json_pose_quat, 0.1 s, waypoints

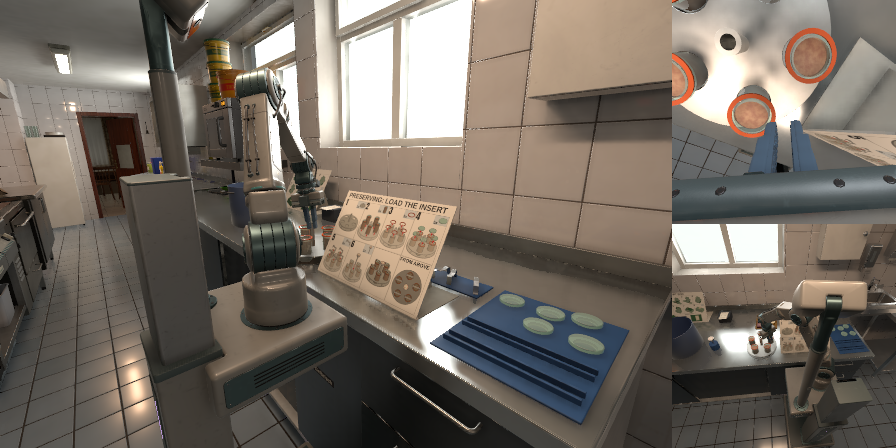R 376 315 142, 5 -12 -99, 57 -81 13, 13. Base. Camera -233 -610 429, 59 76 -25, 78 -62 -3
{"arm": {"position": [0.376, 0.315, 0.142], "rotation": [0.065, 0.952, 0.298, 0.007], "gripper": 0.013}, "base": [0.000, 0.000, 0.000]}

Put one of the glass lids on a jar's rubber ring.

{"arm": {"position": [0.391, 0.260, 0.208], "rotation": [0.073, 0.970, 0.222, -0.059], "gripper": 0.058}}
